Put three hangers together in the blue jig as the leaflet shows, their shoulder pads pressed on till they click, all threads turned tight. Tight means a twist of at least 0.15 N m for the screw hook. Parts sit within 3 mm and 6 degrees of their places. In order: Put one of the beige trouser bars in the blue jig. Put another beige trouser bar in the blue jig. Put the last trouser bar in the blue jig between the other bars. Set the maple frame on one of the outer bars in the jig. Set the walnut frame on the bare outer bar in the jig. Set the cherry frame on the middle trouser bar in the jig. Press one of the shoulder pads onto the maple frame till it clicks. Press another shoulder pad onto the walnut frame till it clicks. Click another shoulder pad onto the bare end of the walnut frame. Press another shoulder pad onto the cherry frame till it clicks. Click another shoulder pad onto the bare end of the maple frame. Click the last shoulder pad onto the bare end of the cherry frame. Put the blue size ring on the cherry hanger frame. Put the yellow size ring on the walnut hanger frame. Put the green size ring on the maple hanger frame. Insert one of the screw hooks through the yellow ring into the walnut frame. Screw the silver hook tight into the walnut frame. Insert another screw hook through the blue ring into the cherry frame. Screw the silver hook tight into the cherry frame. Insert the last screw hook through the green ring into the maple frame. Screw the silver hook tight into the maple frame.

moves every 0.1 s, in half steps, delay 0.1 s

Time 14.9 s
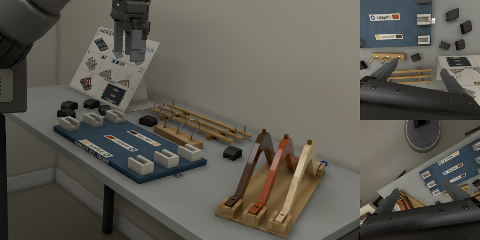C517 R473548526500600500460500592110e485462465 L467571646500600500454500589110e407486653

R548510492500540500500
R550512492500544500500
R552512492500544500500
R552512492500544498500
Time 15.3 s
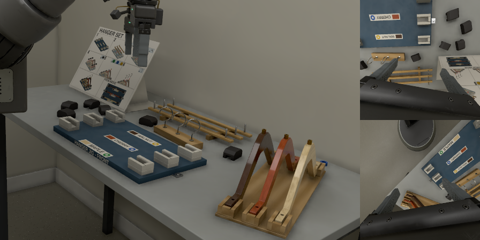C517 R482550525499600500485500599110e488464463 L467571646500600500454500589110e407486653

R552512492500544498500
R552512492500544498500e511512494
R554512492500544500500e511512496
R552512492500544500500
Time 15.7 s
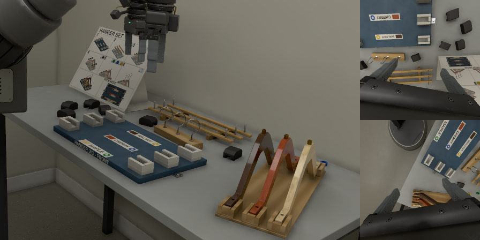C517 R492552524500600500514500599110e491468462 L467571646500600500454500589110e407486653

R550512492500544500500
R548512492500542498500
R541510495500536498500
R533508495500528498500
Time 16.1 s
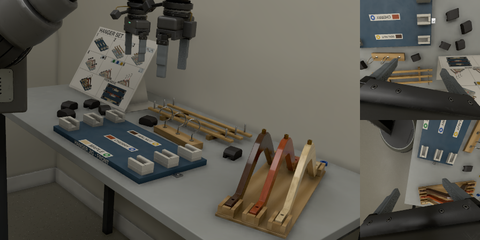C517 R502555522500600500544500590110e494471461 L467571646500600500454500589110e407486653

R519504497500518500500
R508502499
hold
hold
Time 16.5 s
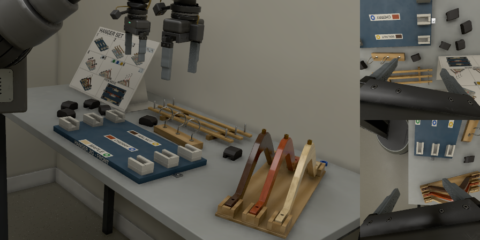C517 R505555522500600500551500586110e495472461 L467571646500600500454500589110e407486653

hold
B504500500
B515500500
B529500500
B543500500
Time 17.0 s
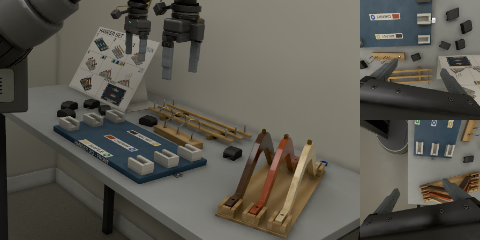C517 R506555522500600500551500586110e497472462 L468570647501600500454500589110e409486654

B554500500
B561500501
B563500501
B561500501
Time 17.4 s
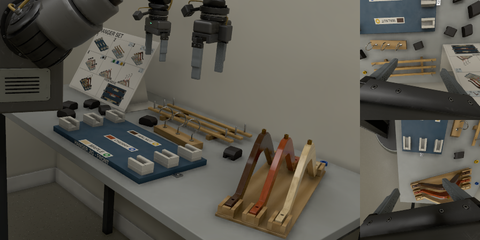C517 R525556532500600500551500586110e515472472 L487571657500600500454500589110e427486663

B556500500
B548500500
B536500500
B521500500
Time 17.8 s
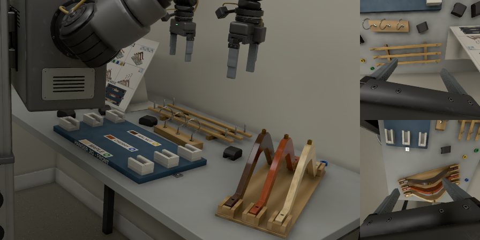C517 R546556543500600500551500586110e535472482 L508571667500600500454500589110e447486674

hold
hold
hold
hold
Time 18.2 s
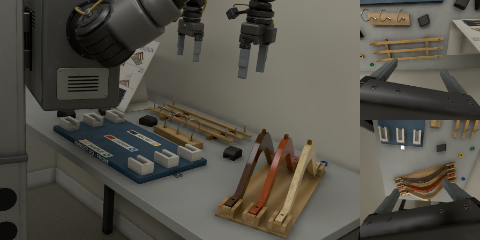C517 R550555545500600500551500586110e540472485 L512570669500600500454500589110e452486676

hold
L507510505500508500460
L505516509500518500460
L506524513500530500460
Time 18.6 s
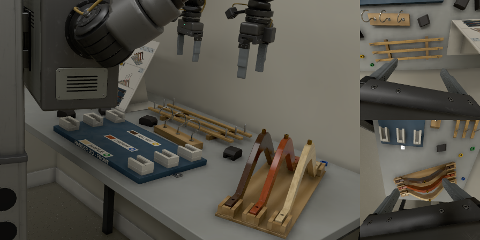C517 R551556546500600500551500586110e540472485 L513571670500600500455500589110e452487676

L510532516500536500500
L515538519500542500460
L517542521500544500460
L517540521500544500465
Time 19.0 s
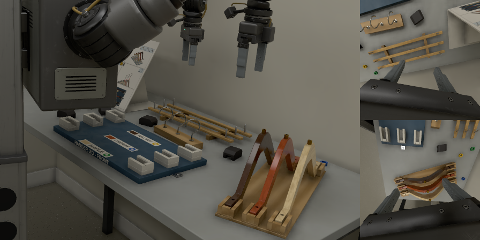C517 R550555545500600500551500586110e540472485 L514577672500600499476501597067e455490677

L515538519500544500500e515530505
L513536518502544498500
L513538520502544498500e515534506
L511538520500544500500e513534506
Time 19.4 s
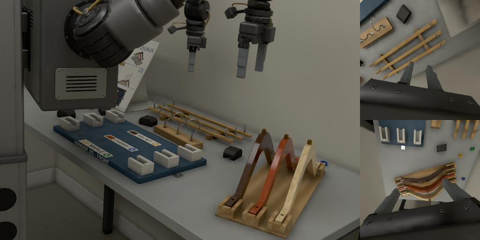C517 R550555545500600500551500586110e540472485 L517584676500600500505500600032e458495677

L509538520500542500500e513534506
L507536519500542500500e507534509
L500538522500544500500e505530509
L494540523500544500500e500536514
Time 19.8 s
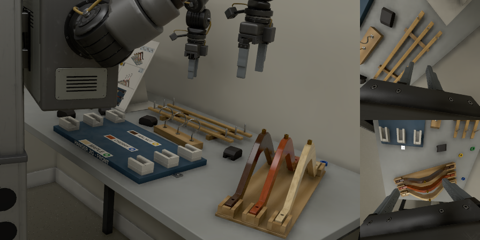C517 R550555545500600500551500586110e540472485 L519592681500600500537500593032e461503678

L490542527500544500500e493534517
L486542526500542498500e491534519
L484540526500540500500e487530518
L487532520500534498500e487526516
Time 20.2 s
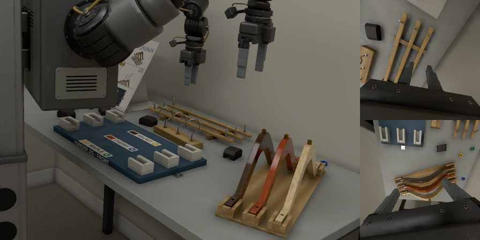C517 R550555545500600500551500586110e540472485 L518599685500600500559500581032e460508681

L490522515500524500500e492520511
L495512507e493512507
L497504504500504500500
hold
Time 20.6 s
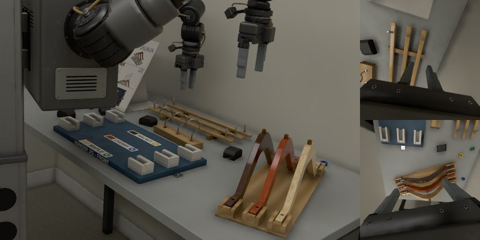C517 R550555545500600500551500586110e540472485 L516604688500600500572500570032e458512683

hold
L513510484
L530524464
L552542440
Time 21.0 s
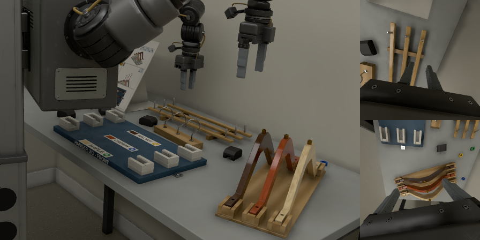C517 R550555545500600500551500586110e540472485 L516605688500600500572500569032e459512683

L567550426
L574556417502500500500
L570556420
L555554436
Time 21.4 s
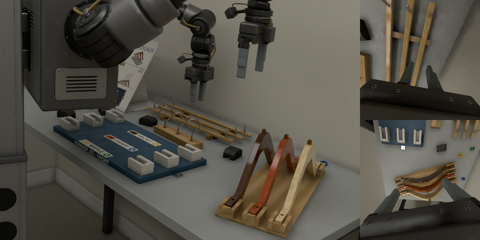C517 R550556545500600500551500586110e540472485 L527613675500600500572500569032e471519675

L535552459
L518550479
L505546493
L500530500
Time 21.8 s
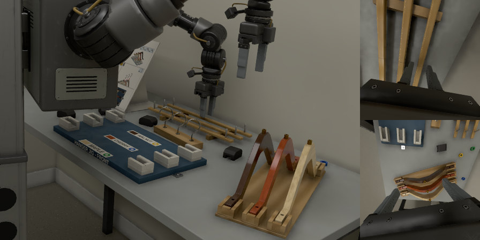C517 R550555545500600500551500586110e540472485 L535623666500600500572500569032e480528666

L500514502
hold
hold
hold
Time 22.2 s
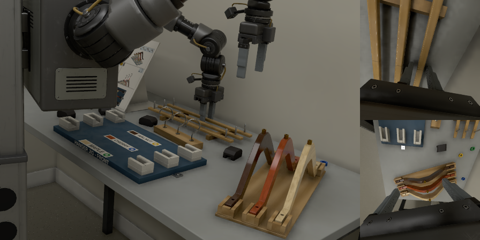C517 R550555545500600500551500586110e540472485 L536628665500600500572500569032e480531666

L500498500500500500468
hold
hold
hold
hold
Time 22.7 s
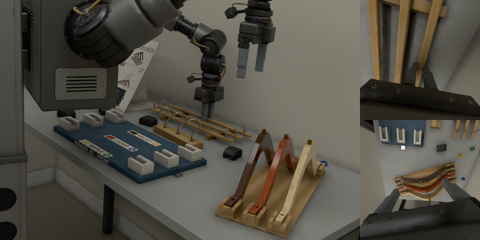C517 R550555545500600500551500586110e540472485 L536627665500600500572500569016e480530666

hold
L500490500
L500470500e497474504
L498440500500508500500e493450505
L497414495500520500500e487428508
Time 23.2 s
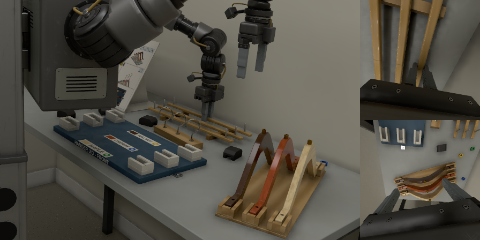C517 R550556545500600500551500586110e540472485 L536624666500600500572500569015e480526666

L494400489500532500500
L489402480500538500500
L484416473500542502500
L481432469500544502500
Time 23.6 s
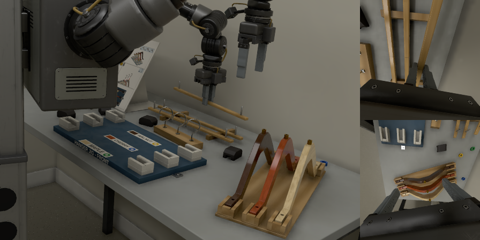C517 R550555545500600500551500586110e540472485 L535608664501600501583499555015e477515667

L479450464500544502500
L476466458498544500500
L475478455498542500500
L473486453500542500500
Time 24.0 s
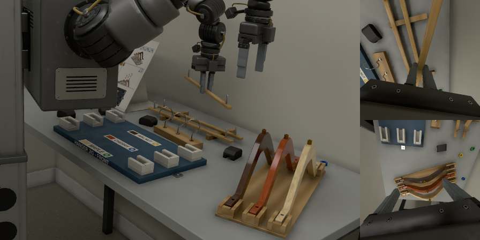C517 R550555545500600500551500586110e540472485 L530597656501600500597499526015e473505668

L475490455500542500500
L473494455500544502500
L472494457500544502500e495478495
L472494459500544500500e495476493
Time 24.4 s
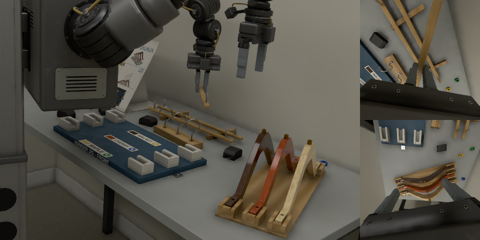C517 R550555545500600500551500586110e540472485 L526596648500600500600500501015e472502668

L474494461500542500500
L473494463500542500500
L473494463498542500500
L473496465498542502500
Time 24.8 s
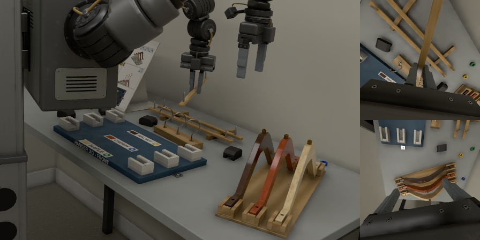C517 R550555545500600500551500586110e540472485 L521595641500600501596500473015e471498667

L473498469500542502500
L472496471500544500500
L472496473500544500500
L474498474500542500500
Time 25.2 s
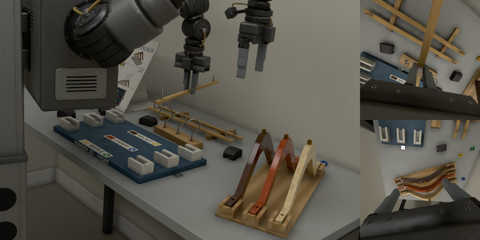C517 R550555545500600500551500586110e540472485 L516594635500600500585500447015e471496666

L479500480500534500500
L488500488
hold
L500500500500500502500
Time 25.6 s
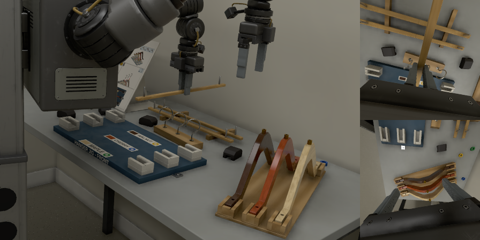C517 R550555545500600500551500586110e540472485 L512594631500600500571500429015e470495666

hold
hold
L489498492500516500500e498490498
L478498484500532498500e497486495
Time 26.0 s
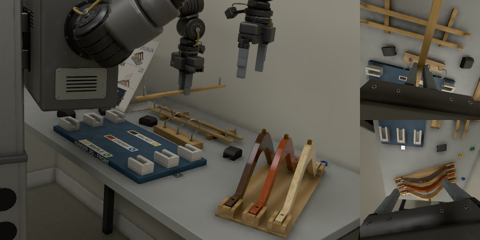C517 R550555545500600500551500586110e540472485 L512594631500600500571500429015e471495666

L473498479500544498500e497486495
L471500477500544500500e497490495
L471500477500544502500e499492496
L471500477500542502500e501494494
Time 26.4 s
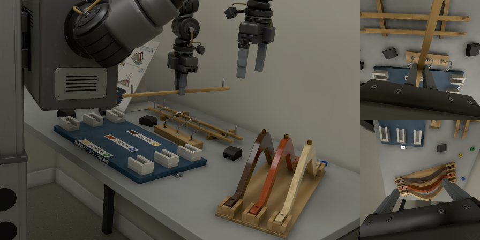C517 R550555545500600500551500586110e540472485 L507594627500600500552500414015e470492665

L472500475500542500500e501490494
L470500473500542500500
L468498471500544500500
L468498471498544500500
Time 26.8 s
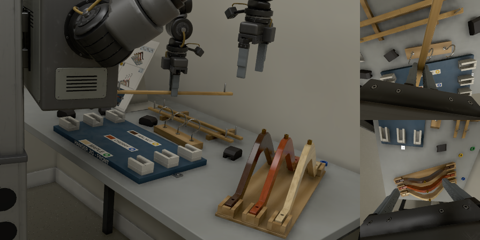C517 R550555545500600500551500586110e540472485 L502594623500600500526500403015e470491663

L467498468498542500500
L465500466500542502500
L465500464500542502500
L466500462500542500500
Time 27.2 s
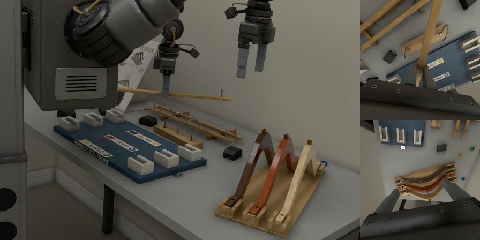C517 R550555545500600500551500586110e540472485 L495594617500600500497500400015e471490662

L469508465500542500500e516496474
L471518469500544500500
L478530476500544502500
L481540479500544500500
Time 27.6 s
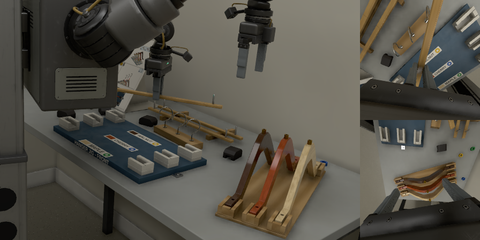C517 R550555545500600500551500586110e540472485 L490595610500600500469500405015e474489657

L488550486500542500500
L490558488500542500500
L493562493500542500500
L495562495500540500500
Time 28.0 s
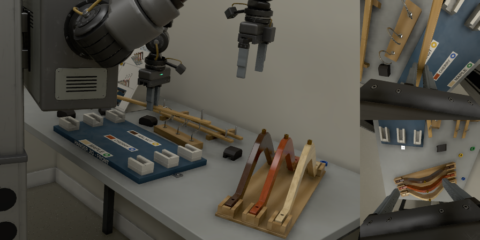C517 R550555545500600500551500586110e540472485 L487604607500600500444500417015e480497655

L496554497500530500500e521548493
L498542498500520500500e515536494
L500524500500510500500e509520497
hold
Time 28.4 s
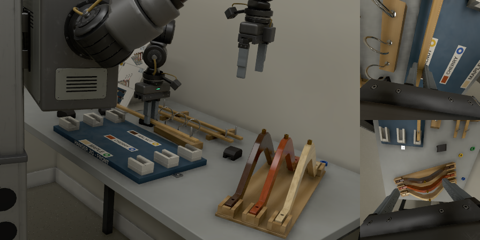C517 R550556545500600500551500586110e540473485 L486615606499600500428500431015e485507653

hold
hold
hold
L498510500
L498520502500502500500
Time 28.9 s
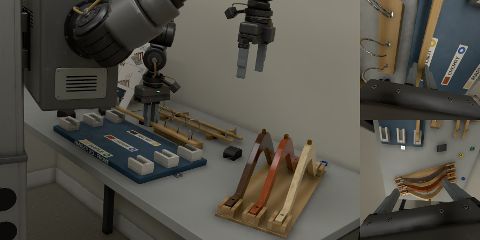C517 R550555545500600500551500586110e540472485 L486616606499600500426500432015e485508653

L498522502
L502514502
L502510500
L500512498
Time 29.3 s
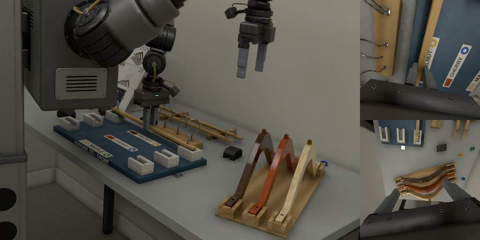C517 R550555545500600500551500586110e540472485 L486620607499600500426500433015e486511654

L498516498
L498518500
L500516500
L500514500
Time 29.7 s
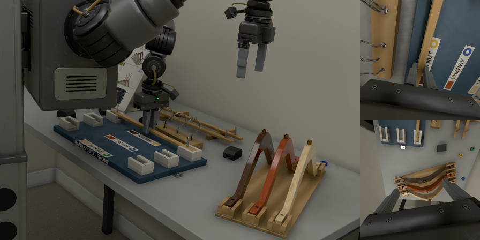C517 R550555545500600500551500586110e540472485 L486622606500600500426500433015e487514654

hold
hold
hold
L500502500500500500517
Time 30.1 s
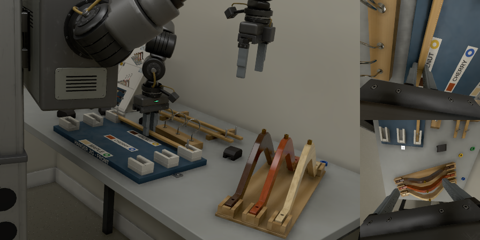C517 R550555545500600500551500586110e540472485 L486624606500600500426500433015e487516654

hold
hold
hold
L500496500
L500476500
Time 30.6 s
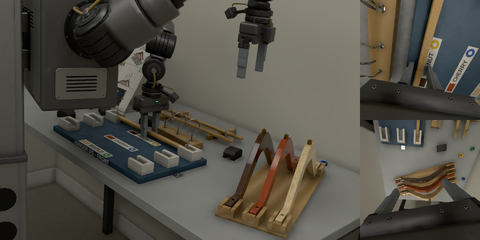C517 R550555545500600500551500586110e540472485 L486624606500600500426500433032e487516654

L500450500
L506418503e477416502
L513398506
L528396513500498500500
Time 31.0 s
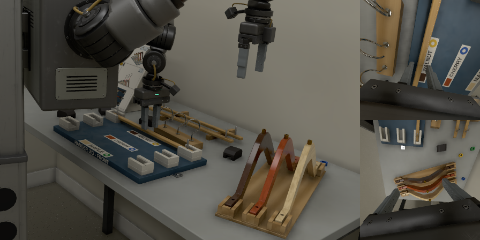C517 R550556545500600500551500586110e540472485 L486616607500600500426500433032e485508654

L544410519
L564434529
L579456537
L594480544e493494503
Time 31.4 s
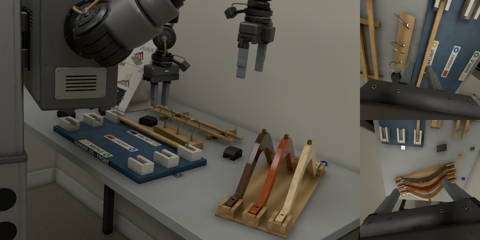C517 R550555545500600500551500586110e540472485 L494599610500600500426500432032e477493657

L605496549500498500500e505506497
L615506553e519518485
L617510553e526524480
L617514553
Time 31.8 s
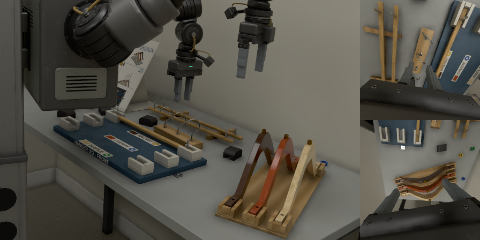C517 R550555545500600500551500586110e540472485 L513597619500600499427499432032e477493657

L615516553500498498500
L613522551
L606528547e547562459
L585528538e541560462
